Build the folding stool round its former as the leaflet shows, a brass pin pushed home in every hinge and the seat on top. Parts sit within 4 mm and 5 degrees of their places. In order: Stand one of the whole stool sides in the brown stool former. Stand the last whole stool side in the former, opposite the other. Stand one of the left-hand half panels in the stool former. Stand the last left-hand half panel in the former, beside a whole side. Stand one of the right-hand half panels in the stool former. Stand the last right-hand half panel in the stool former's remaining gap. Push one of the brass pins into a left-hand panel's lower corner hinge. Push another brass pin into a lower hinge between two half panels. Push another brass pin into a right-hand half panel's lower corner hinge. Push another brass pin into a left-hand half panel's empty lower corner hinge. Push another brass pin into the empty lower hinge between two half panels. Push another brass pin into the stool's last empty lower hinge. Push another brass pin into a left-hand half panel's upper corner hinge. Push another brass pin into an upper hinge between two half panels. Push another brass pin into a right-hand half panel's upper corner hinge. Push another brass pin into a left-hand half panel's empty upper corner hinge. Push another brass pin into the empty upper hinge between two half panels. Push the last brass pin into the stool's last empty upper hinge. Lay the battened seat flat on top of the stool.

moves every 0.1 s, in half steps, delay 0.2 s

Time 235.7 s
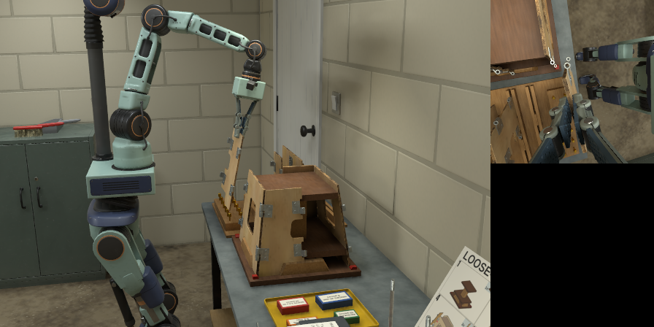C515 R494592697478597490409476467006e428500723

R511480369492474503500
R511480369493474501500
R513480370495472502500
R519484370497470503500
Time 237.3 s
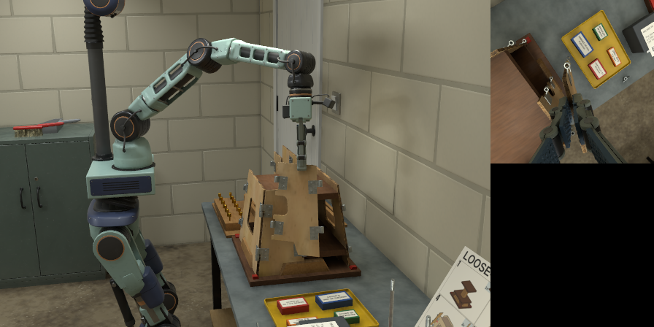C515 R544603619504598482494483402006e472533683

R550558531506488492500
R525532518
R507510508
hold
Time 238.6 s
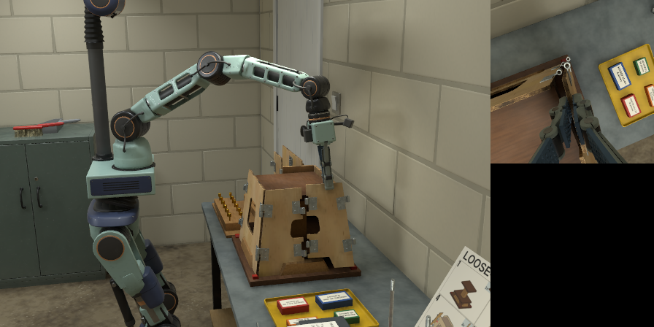C515 R558618631513598488507487401006e475537687

R494510504501488503500
R497512501500494500500
R500508500500498500500
hold
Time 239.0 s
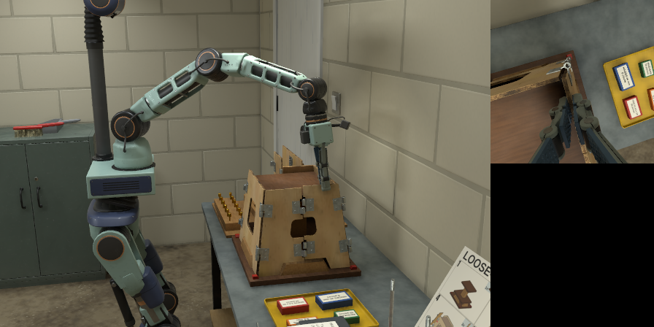C515 R556620634512599490515488402006e474535687

hold
hold
R498502499500500500518
hold
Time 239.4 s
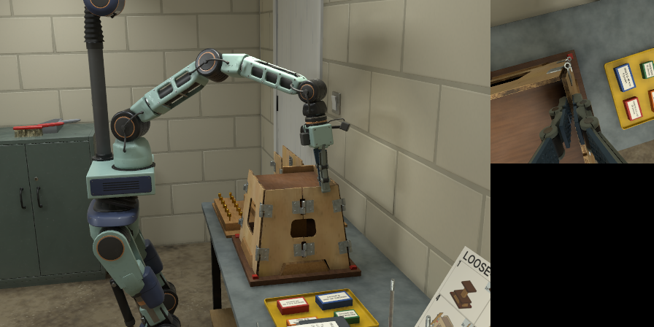C515 R556621634513599490516488402006e474535687

hold
hold
hold
hold
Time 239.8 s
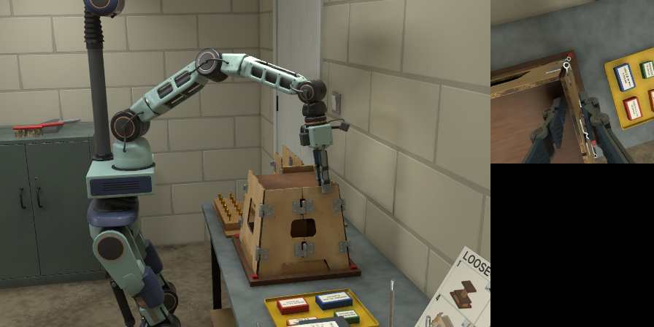C515 R556621634513599490516488402024e474535687

R501486503
R499458508
R495444526499492502500
R487456553500478504500
R482474584500466509500
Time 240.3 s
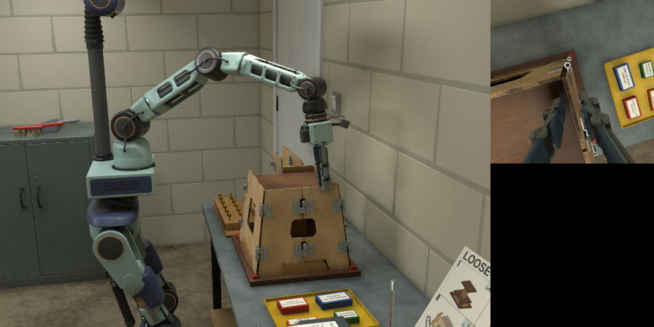C515 R556617634513599490516488402024e473534688

R475488605500456511500
R471496618501450512503
R469498622501448512500
R471496623502448510504e471466549
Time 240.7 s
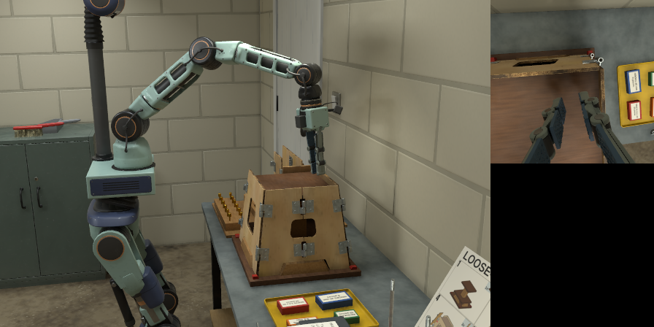C515 R552611651510599492540489409025e468525696

R471494623502448510500
R470496620502448510500
R471500618503448508500
R471500618502448505500
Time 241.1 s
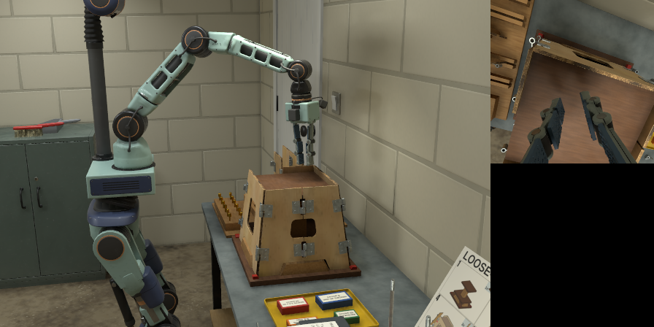C515 R546610678505600496572493431029e461517706

R469500622502448505500
R468502619502448505503
R470502620502448505500
R471500618503448503500
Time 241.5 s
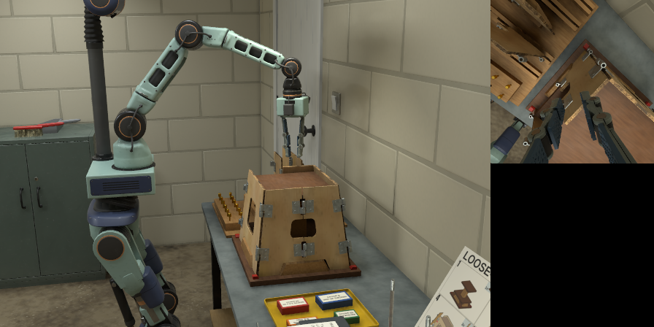C515 R539609704503600498593497465029e454512713

R470502616501448503500
R473510598502456501500
R482522569502472501500
R490524537502484501500
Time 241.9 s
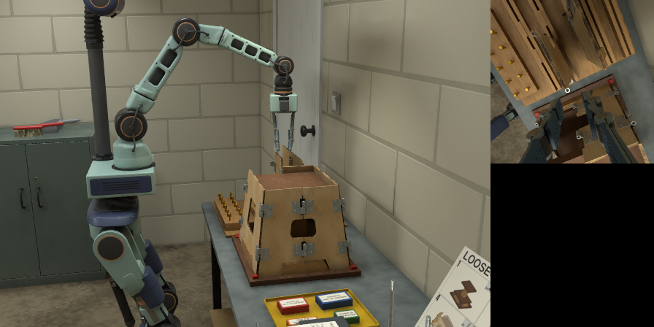C515 R533610730501600499600499504032e450510719

R496514514
R499502502
hold
hold
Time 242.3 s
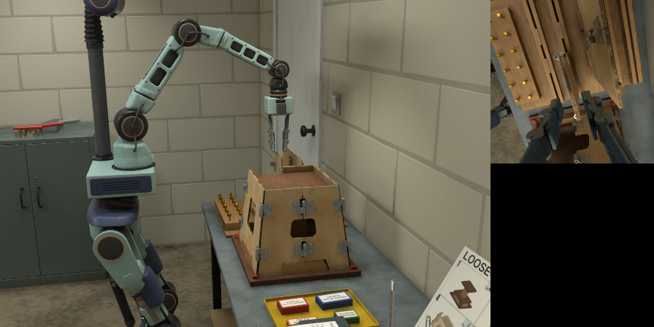C515 R530614740500600499598500519032e450510721

R503516499e506506507
R503534499502502501500e511510509
R502542501
R500536500502502501469
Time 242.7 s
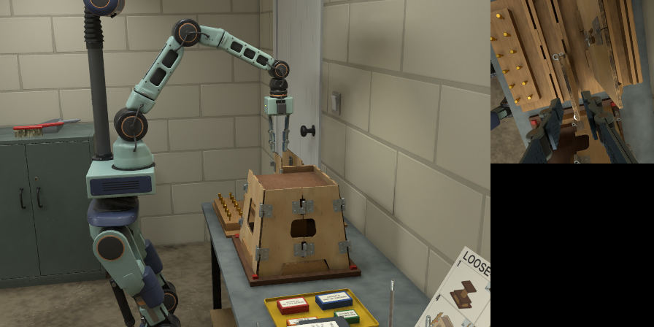C515 R530615740500600500598500519032e451510722

R500520500
hold
hold
hold
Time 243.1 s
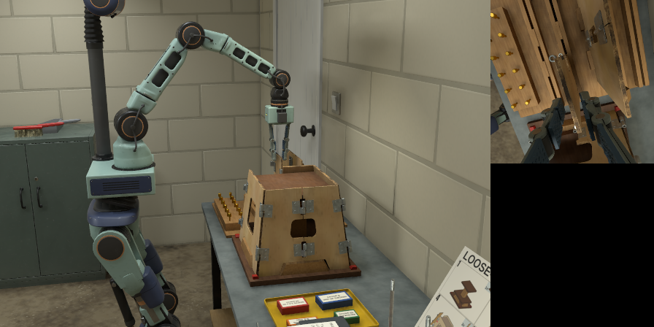C515 R530622740499600501598500517021e453513723

hold
R500494500
R500472500
R501446498
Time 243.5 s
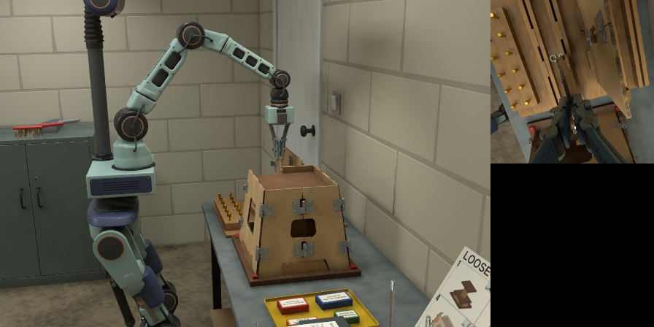C515 R530622740500600501598500518006e453512723

R495434491500510500500
R491436481502522501500
R481458459504544502500
R473484439504564502500
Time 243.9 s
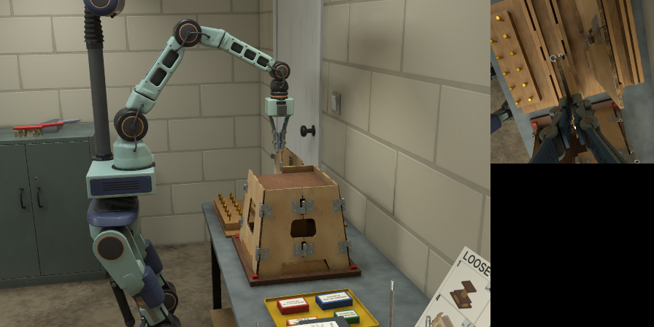C515 R530613739500600501599500515006e450510721

R468496431505576504500
R468494426504582506500
R466494425505582509500
R465498427505580509500
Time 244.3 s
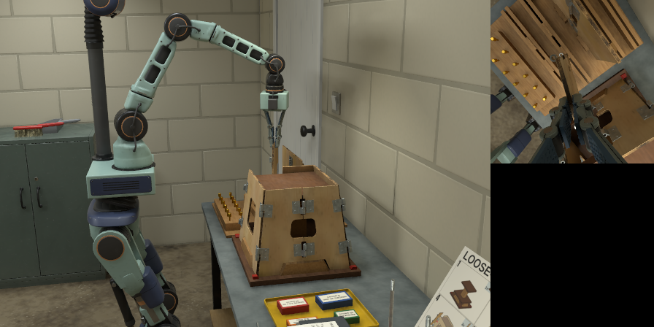C515 R524607726500600505593502464006e441504716

R464506424503582508500
R466514425503582508500
R468518431502580510500
R470524436502574510500
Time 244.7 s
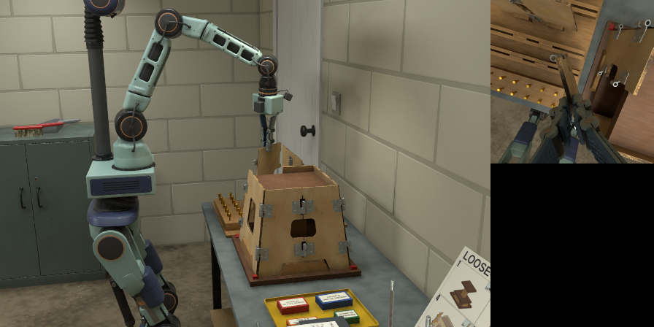C515 R517608711499600509561508421006e438502713

R478536453501556507500
R487542470500532504500
R495528487501514503500
R499508497
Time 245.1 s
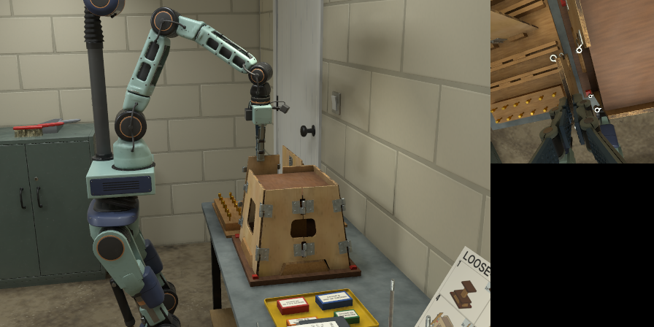C515 R511614698499599512512512401006e437502710

R499498502500500500500
hold
R501498498
R501500483
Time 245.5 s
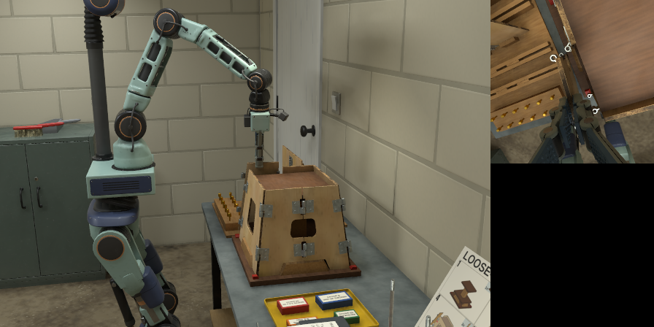C515 R510617696498599513505513401006e439502710

R502502470497498501500e513506501
R505502469497496501500
R510504478498492499500
R512506483499488497500
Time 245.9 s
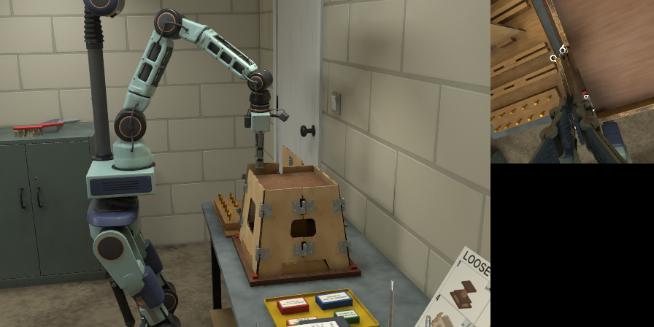C515 R511618692498599512506512401006e441503710

R509508489499486497500
R504512495501490498500
R503512499
R500508500500498500500
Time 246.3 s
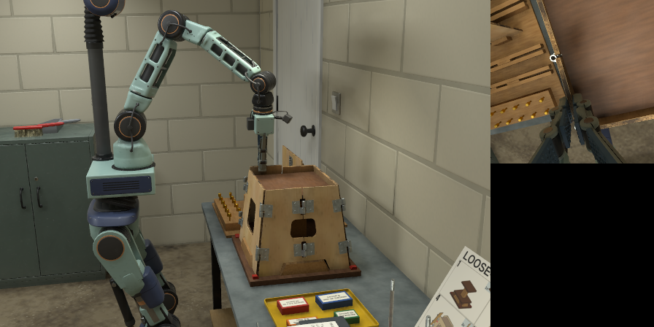C515 R513619689498599511514512402006e443504709

hold
hold
R500502500500500500518
hold
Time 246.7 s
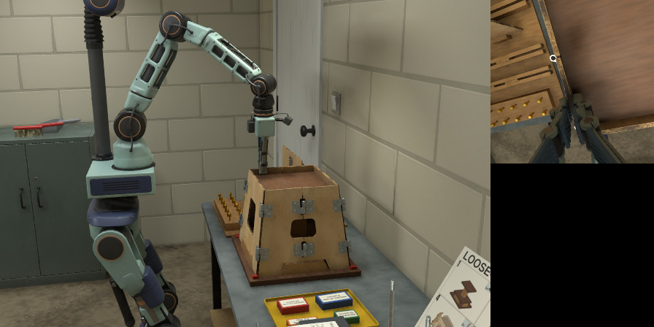C515 R513621689498599512516512402006e444505708

hold
hold
hold
hold
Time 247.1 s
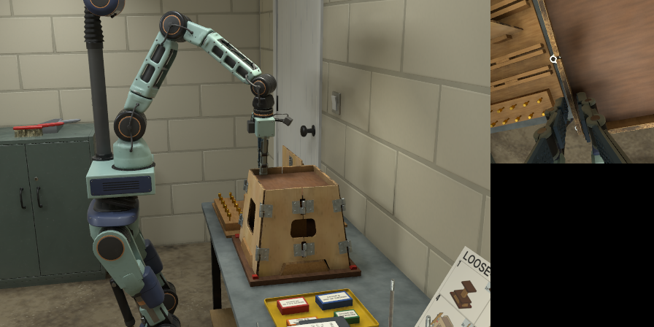C515 R513621689498599512516512402024e444505708

R500484500
R499456497
R493446510496508500500
R483458538491522500500
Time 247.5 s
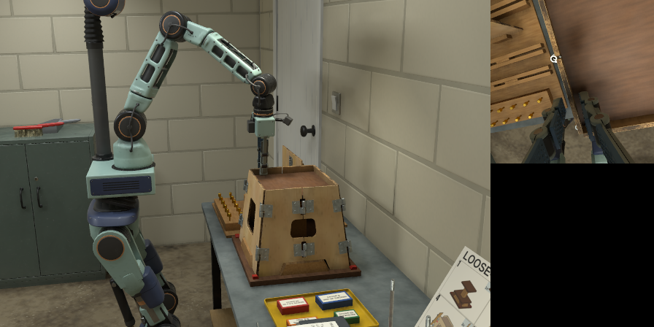C515 R513618689498599512516512402024e442504708

R471486573487538501500
R462514599483550499500
R458538608481556498503
R458554606481556498503
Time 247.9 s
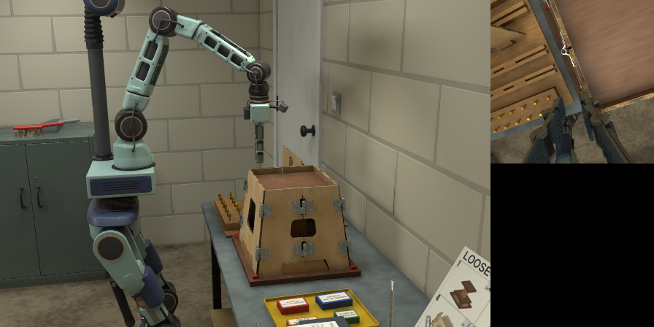C515 R509611697500600506501506400025e434500712

R462564604482556496504
R464570604484556493500
R466572603485554489500e508526589
R468576600486552487500
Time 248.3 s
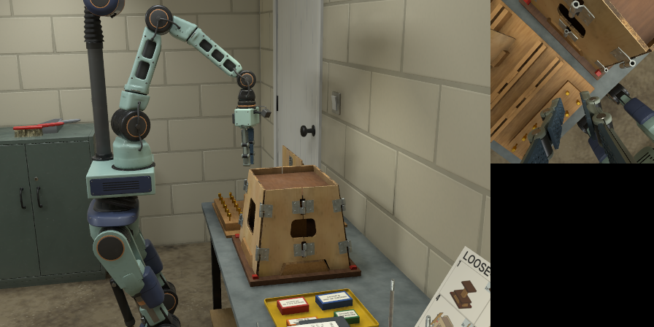C515 R500624723502599489456491411029e429501726

R469578598487552485500
R471580594489550482500
R471582592491548481500
R471584592492548479500
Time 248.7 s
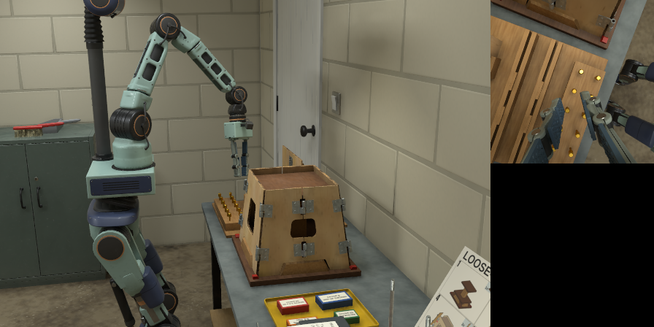C515 R493639743505597478427488433029e430508744

R476578577496540480500
R484572550498524486500
R494552524501512492500
R499522508
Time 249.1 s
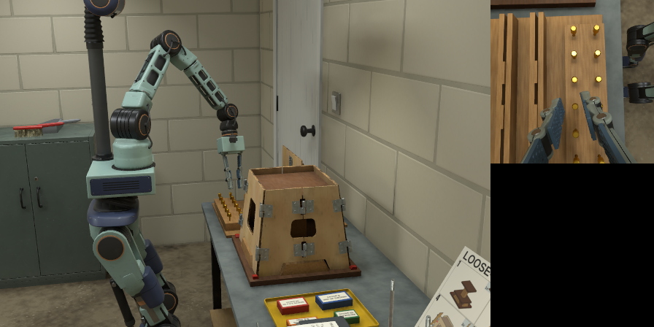C515 R487659763510594468407498464029e425527772

hold
hold
R501500498500500500500
hold
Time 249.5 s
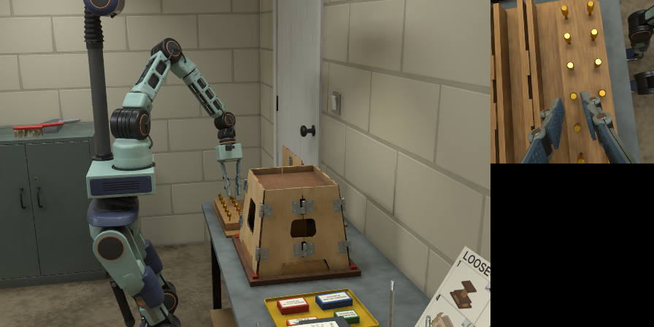C515 R486664765511594468406500467029e426529773

R500506500
R498520499
R496530498
R498534499498500499500
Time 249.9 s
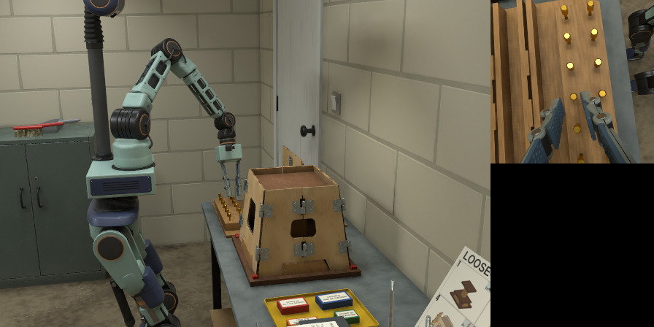C515 R486665765511594468406500467029e426529773

R499524497498500499472
R498512499
hold
hold
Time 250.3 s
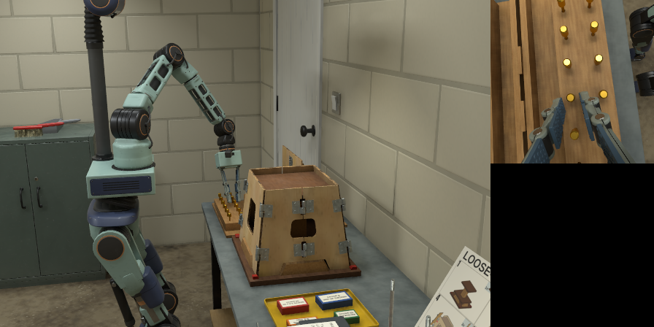C515 R486671764511594467406500467015e427534776

hold
hold
R500484500
R500454500
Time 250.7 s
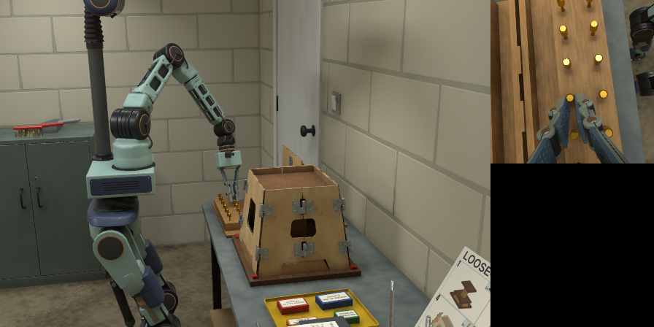C515 R486671764511594467406500467011e427534776

R508438493503502499500
R523440482503506497500
R549456465503514497500
R578472445507522494500
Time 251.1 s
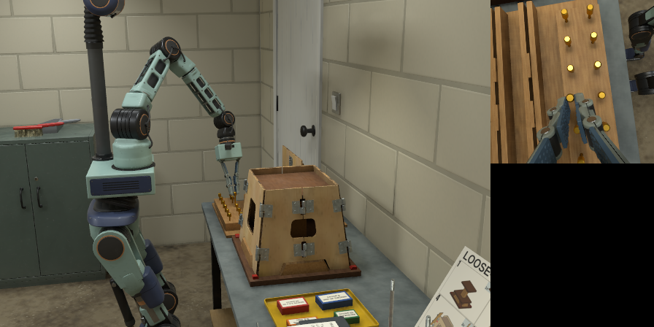C515 R488660763512594469405502469011e425526771

R596482429511528494500
R600482425512530492500
R596478423512530492500
R593474421511530494500
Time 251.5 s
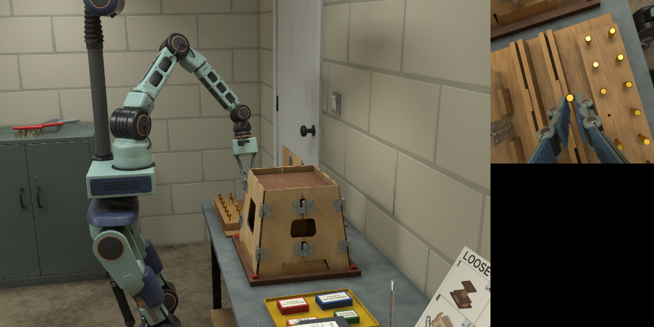C515 R504655751510596472401506485011e434524765

R593474421512532497500
R595474422512532499500
R599476426509532500500
R606478436509528500500
